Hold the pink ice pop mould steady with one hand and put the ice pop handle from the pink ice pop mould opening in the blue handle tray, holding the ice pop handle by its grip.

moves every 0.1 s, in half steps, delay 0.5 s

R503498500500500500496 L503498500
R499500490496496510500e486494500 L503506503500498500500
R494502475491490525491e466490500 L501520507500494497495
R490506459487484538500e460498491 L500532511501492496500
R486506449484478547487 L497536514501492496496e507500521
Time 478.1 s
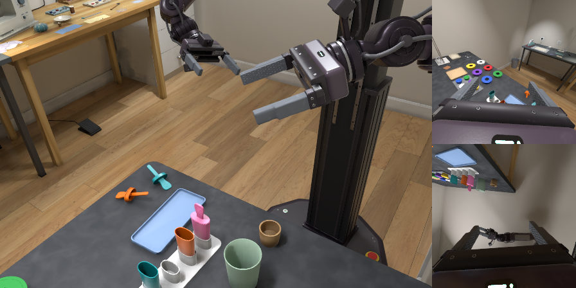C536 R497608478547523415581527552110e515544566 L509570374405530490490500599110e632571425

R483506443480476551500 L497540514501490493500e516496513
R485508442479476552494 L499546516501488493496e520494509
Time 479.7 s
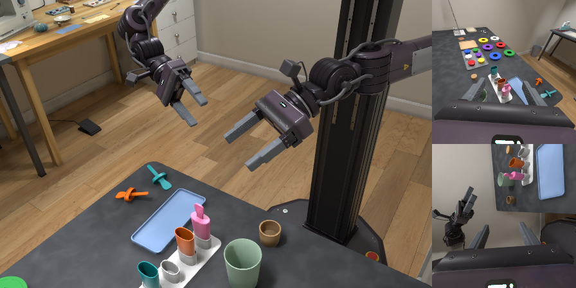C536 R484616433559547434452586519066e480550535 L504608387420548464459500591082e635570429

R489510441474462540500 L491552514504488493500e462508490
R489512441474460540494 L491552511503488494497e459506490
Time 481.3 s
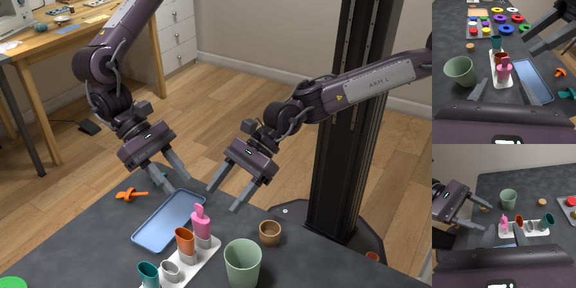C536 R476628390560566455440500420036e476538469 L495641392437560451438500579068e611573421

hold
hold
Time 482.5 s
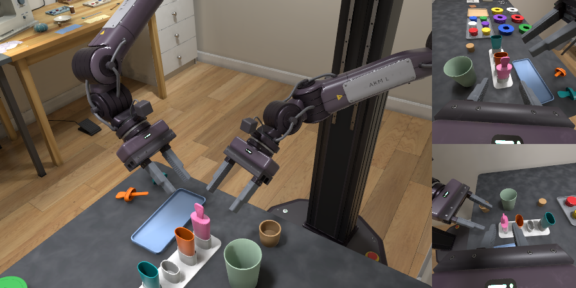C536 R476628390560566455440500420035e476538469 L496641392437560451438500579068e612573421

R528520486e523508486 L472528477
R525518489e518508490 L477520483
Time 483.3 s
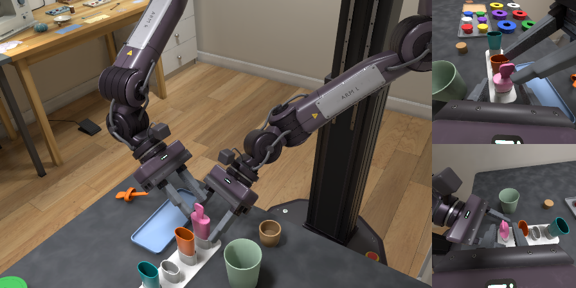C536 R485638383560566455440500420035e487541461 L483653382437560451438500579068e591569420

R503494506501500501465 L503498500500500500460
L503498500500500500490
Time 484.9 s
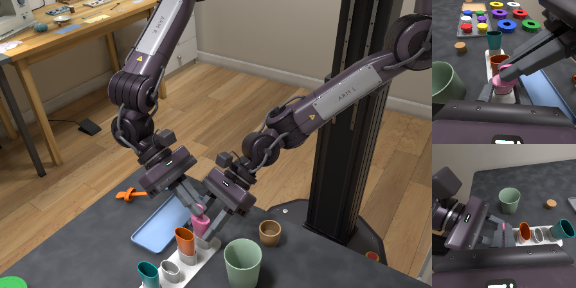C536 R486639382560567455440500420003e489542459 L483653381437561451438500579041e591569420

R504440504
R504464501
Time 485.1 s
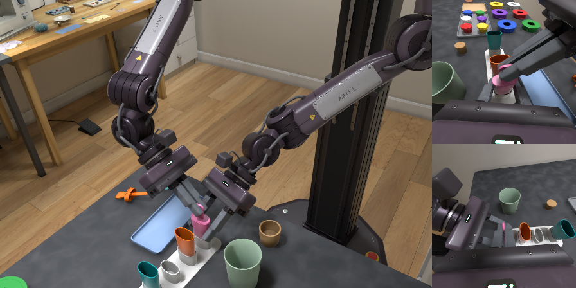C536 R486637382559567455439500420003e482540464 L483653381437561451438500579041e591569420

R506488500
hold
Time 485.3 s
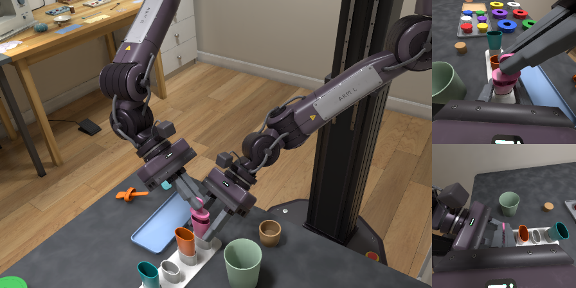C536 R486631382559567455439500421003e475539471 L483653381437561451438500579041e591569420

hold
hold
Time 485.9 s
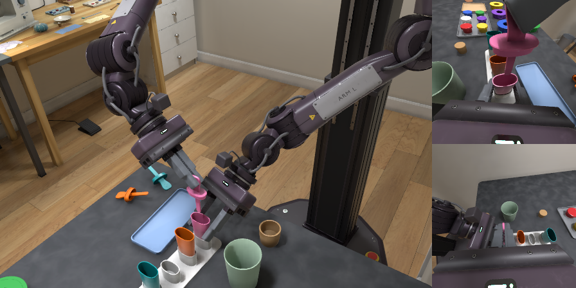C536 R486621382560566455439500420003e471537476 L483653381437561451438500579041e591569420

hold
hold
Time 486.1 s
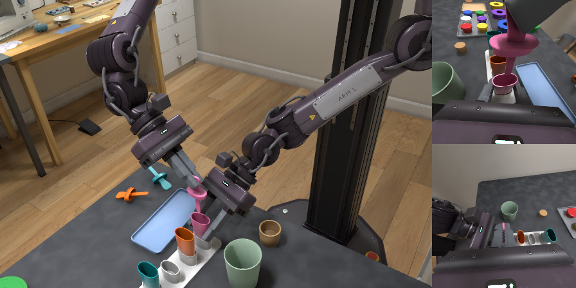C536 R486621382560566455439500420003e471537476 L483653381437561451438500579041e591569420

R494500506487498513500
R483502511474494525500
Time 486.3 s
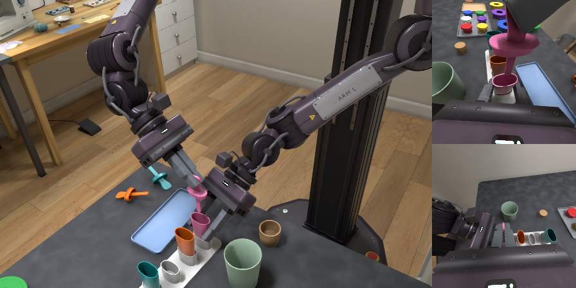C536 R486621383560566455439500420003e470537477 L483653381437561451438500579041e591569420

R476510518469492534500
R473520521465490541500
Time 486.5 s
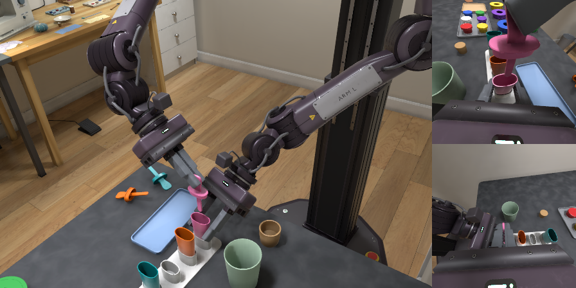C536 R487621383560566455439500420003e470537477 L483653381437560451438500579041e591569420

R472536523463488548500
R473548524465486552500
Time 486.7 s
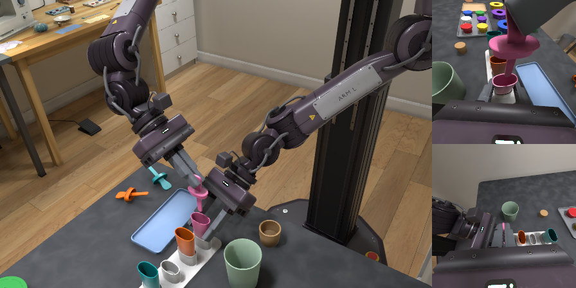C536 R486621383558567453440495420003e469537479 L483653381437561451438500579041e591569420

R477562525467484555500
R479572527472484557500 L503498500
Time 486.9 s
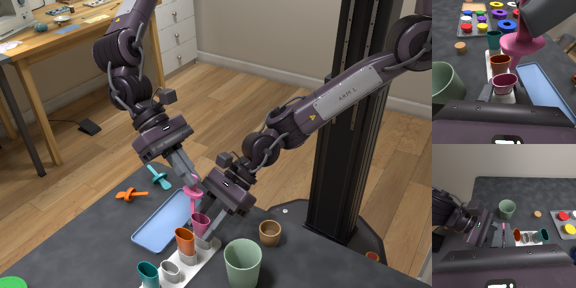C536 R483622385551568446445478420003e467539487 L483653381437561451438500579041e591569420

R479572527474484559500
R479568527477486559500
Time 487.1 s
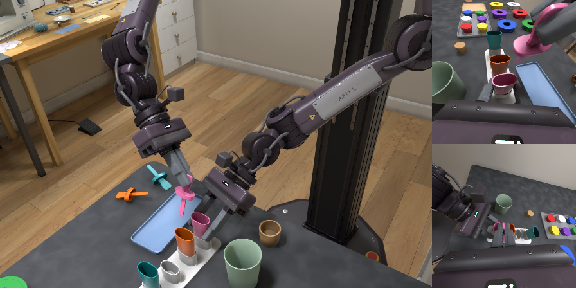C536 R479626387541568439455457422003e466540494 L483653382437560451438500579041e591569420

R480560525483490557500
R484550521487492552500
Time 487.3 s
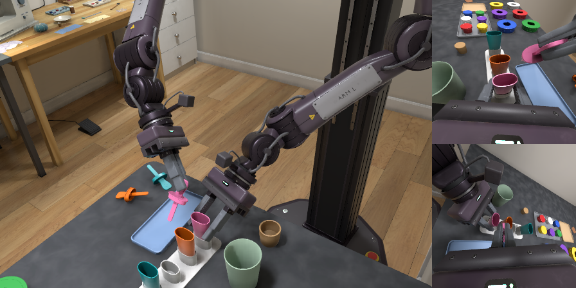C536 R476633390531567433471440426003e467543499 L483653382437561451438500579041e591569420

R487546516491494542500e527524484
R491544511496498533500
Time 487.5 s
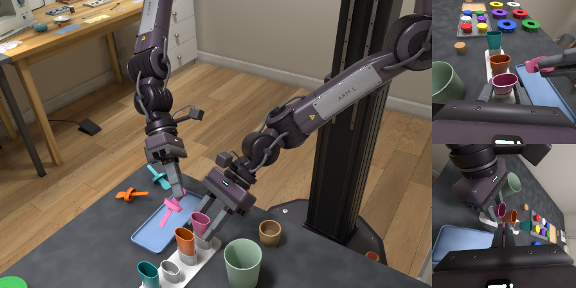C536 R474641393521566428490428431003e469546501 L483653382437561451438500579041e591569420

R494534506499500518500
R501526504500500508500
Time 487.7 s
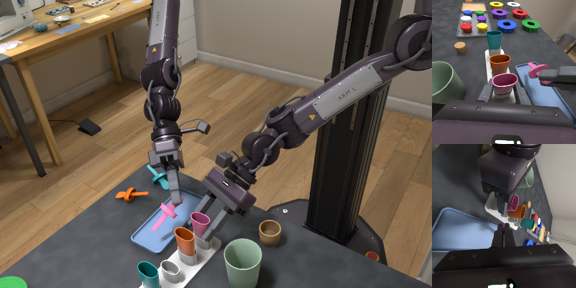C536 R471648396510564424509423437003e472549502 L483653382437561451438500579041e591569420

R501512501
hold
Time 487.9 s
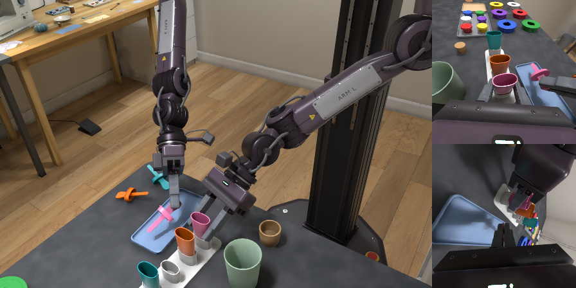C536 R469654398501562422524424440003e474552501 L483653382437560451438500579041e591569420

hold
hold
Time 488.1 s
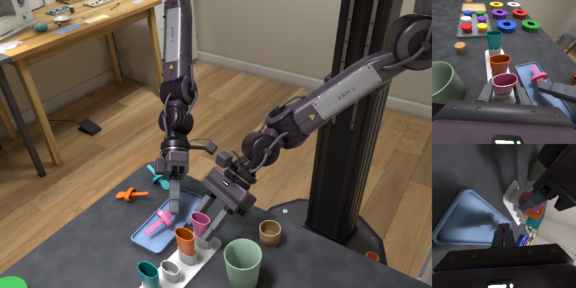C536 R469658399496562421530426440003e477554499 L483653382437561451438500579041e591569420

hold
hold
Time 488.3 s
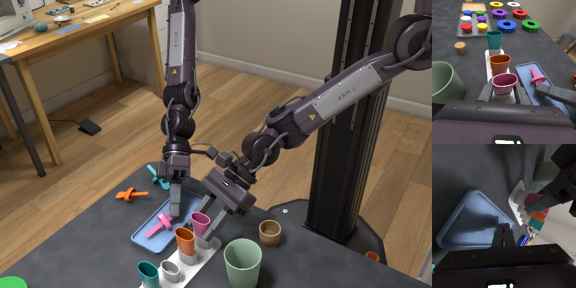C536 R469660399496561421531426441003e479555498 L483653382437561451438500579041e591569420

R500498500
hold
R501498499
hold
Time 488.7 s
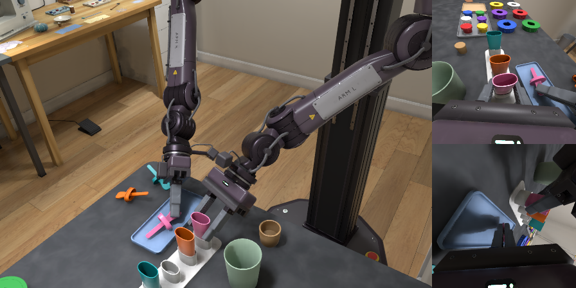C536 R468660399496561421531426440003e479555498 L483653382437561451438500579041e590569420

hold
R503498500500500500514
hold
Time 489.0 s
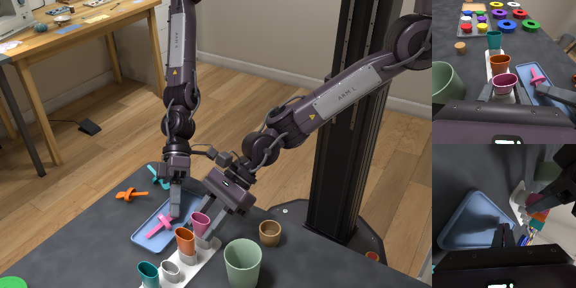C536 R468660399496561421531426440003e479555498 L483653382437561451438500579041e590569420

hold
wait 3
R503494506500500500503
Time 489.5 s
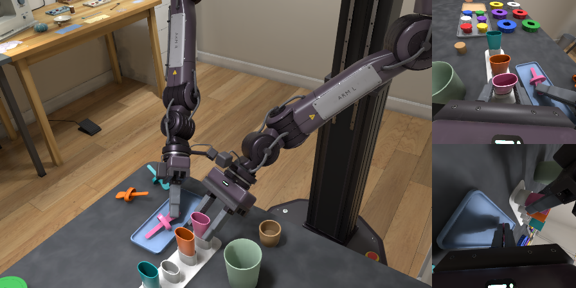C536 R468660398496561421531426440003e479555498 L483653382437561451438500579041e590569420

R504482518
R504468533500500500512
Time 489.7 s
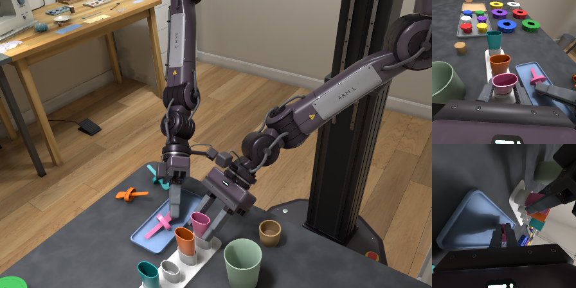C536 R468660398496561421531426440017e479555498 L483653382437561451438500579041e590569420

R504452544
R504442547500500500517 L501498501500500500525
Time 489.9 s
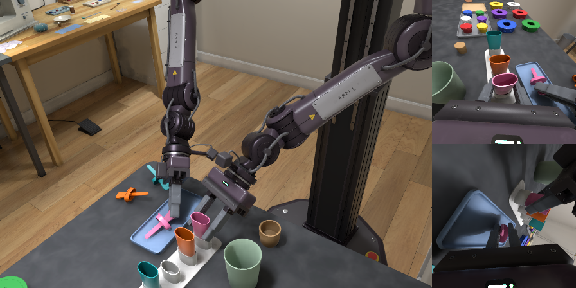C536 R468660398496561421531426440017e479555498 L483653382437561451438500579041e590569420

R504438547
R506442540500500500514 L503498500
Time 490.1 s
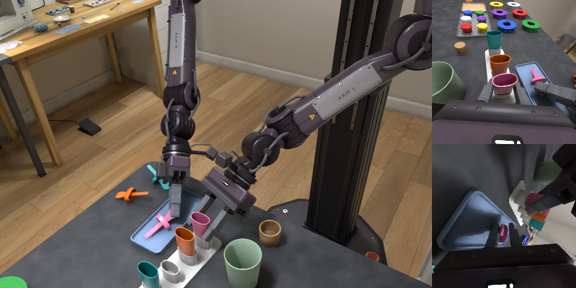C536 R468659399496562421531426440020e477554500 L483653382437561451438500579041e590569420

R504452530
R503466520
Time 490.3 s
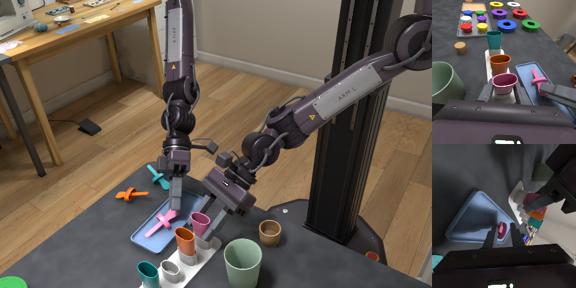C536 R469655404496562421531426440032e473551507 L483653381437561451438500579041e591569420

R504484510
hold
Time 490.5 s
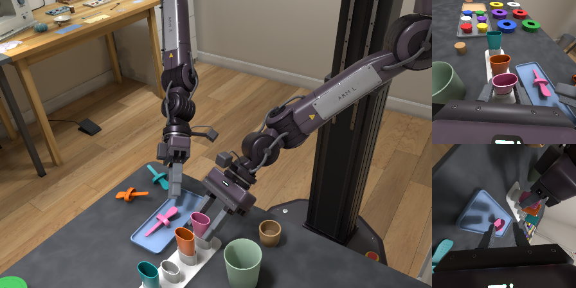C536 R469648409495562421531426440049e469546514 L483653382437561451438500579041e590569420

hold
L507494504
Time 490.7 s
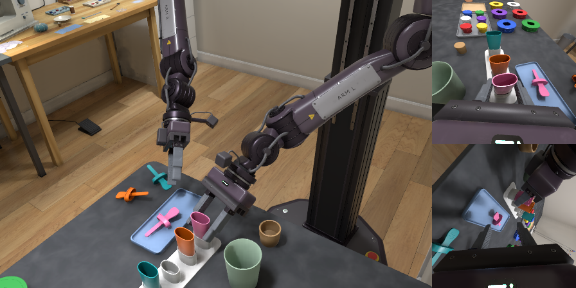C536 R469642413495562422530426440060e467542519 L483653382437561451438500579062e590569420

L518482513
L531470523
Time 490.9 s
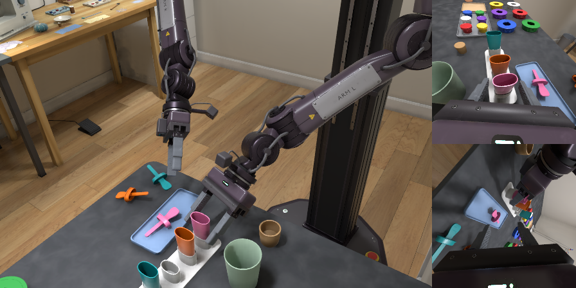C536 R469639415495562422530426440060e466540521 L483653382437561451438500579066e590569420

L541460530
L547450533
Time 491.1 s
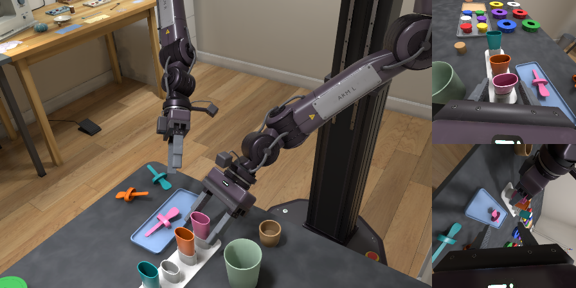C536 R469639415495562422530426440060e466540521 L483653382437561451438500579066e590569420

L549444535
L545444534
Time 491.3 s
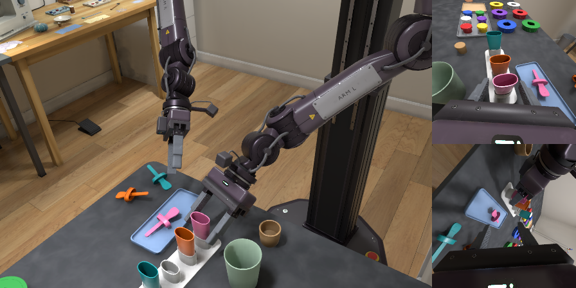C536 R469639415496562422530426440060e466540521 L484652382437561451438500579066e594570420

L537452528
L525466520e527496482
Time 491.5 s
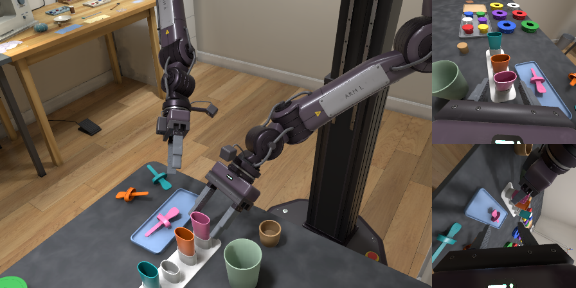C536 R469639415496562421530426440060e466540521 L487649385437561451438500579066e602572419

L514484509
L506494500499500501500
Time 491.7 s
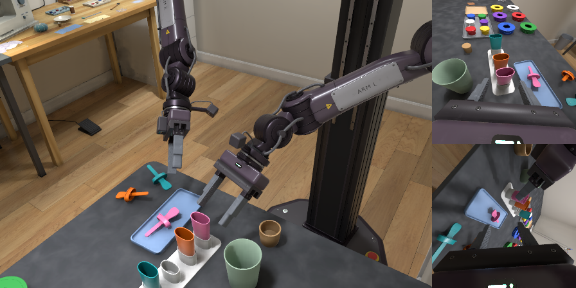C536 R469639415495562421530426440060e466540521 L493643389437561451438500579066e610572419

L501498501
hold
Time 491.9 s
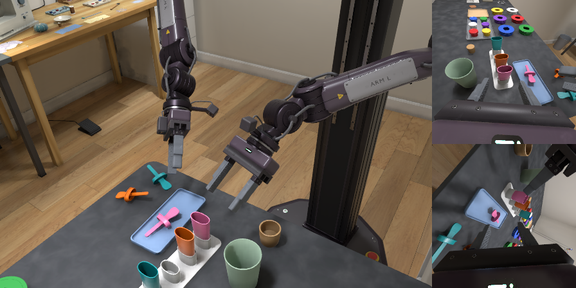C536 R469639415495562421530426440060e466540521 L497637393437561451438500579066e616572419

hold
hold
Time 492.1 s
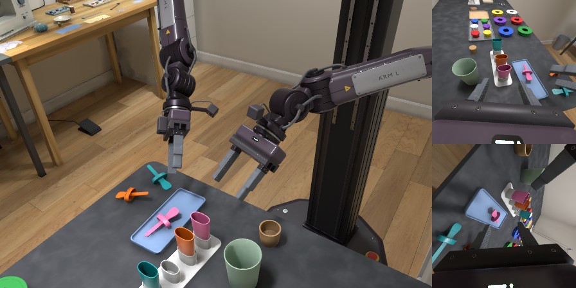C536 R469639415496562421530426440060e466540521 L500634395437561451439500579066e617572417

R503498500
hold
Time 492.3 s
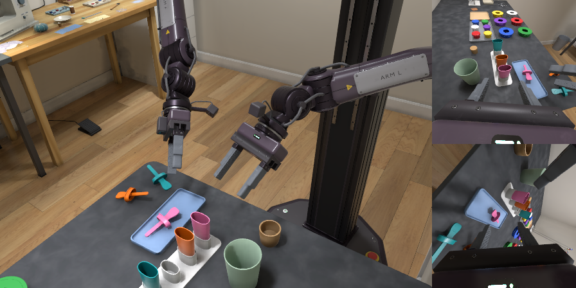C536 R469639415496562422530426440060e466540521 L500634394437560451439500579066e617572417

hold
hold
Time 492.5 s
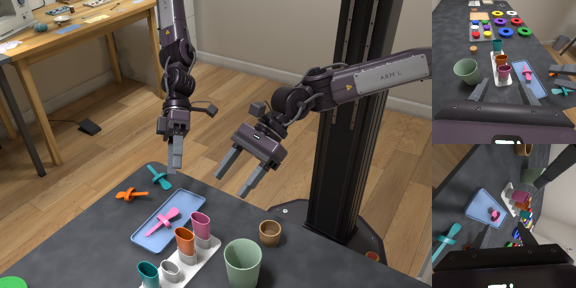C536 R469639415496562421530426440060e466540521 L500634394437560451439500579066e617572417

hold
hold
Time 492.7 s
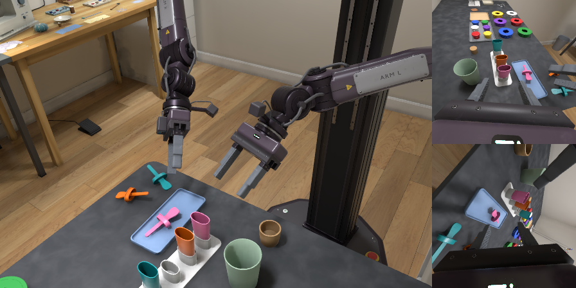C536 R469639415495562421530426440060e466540521 L500634395437560451439500579066e617572417

hold
hold
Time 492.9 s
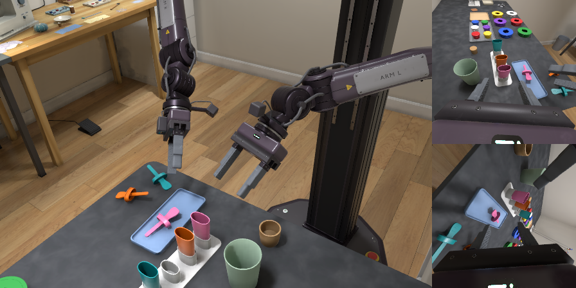C536 R469639415495562422530426440060e466540521 L500634394437560451439500579066e617572417

hold
hold
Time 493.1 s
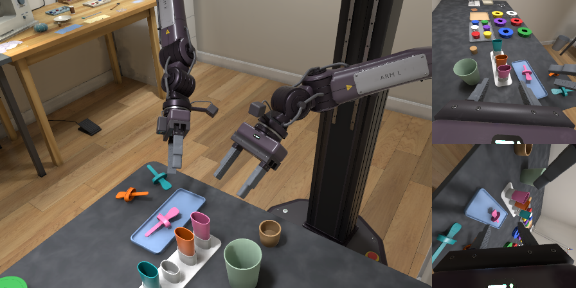C536 R469639415495562422530426440060e466540521 L500634394437560451439500579066e617572417

done
